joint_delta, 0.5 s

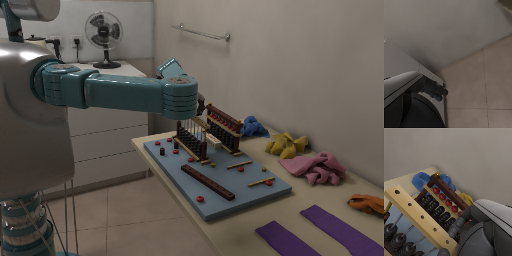R joints 98 68 -88 119 54 -79 76, 521 -331 959, 1 2 -100, 94 -35 0, 10, tips 18 29 107, 18 63 109, 7 45 62. L joints -24 45 20 144 39 -80 26, 317 345 825, -14 -1 -99, -99 0 14, 96, tips 15 12 123, 21 -106 124, 4 -106 125. Torso joints 258. Base. Camera -330 -959 1385, 74 54 -40, 61 -79 4

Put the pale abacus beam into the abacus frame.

R490499496500489507506490t500509495i502488494m500500500
